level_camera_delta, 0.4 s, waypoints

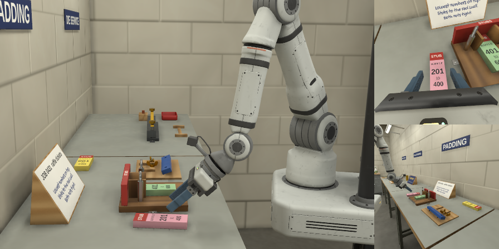R -29 435 1102, -73 68 3, 5 2 100, 68. Base. Camera 502, 0 20 98, 100 -1 0

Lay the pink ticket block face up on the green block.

R469542503500500499500 B500500500
